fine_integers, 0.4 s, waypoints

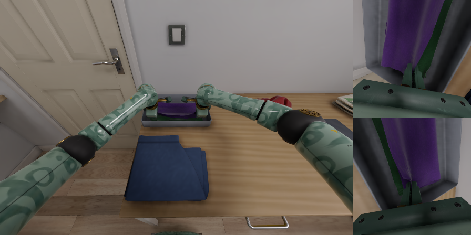R 680 -120 39, 44 0 -90, 90 1 44, 2. L 678 119 39, 44 1 -90, -90 0 -44, 4. Base. Head 0 46. Camera 180 0 516, 70 0 -72, 0 -100 0
67987,-12032,3880,19542,19850,4540,216,67803,11914,3874,-19705,19655,-4484,420,0,0,0,-13,7998

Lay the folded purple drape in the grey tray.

68102,-12010,3744,19601,19907,4454,1716,66994,11857,3722,-19640,19792,-4336,1120,1,4,-1,-15,7998
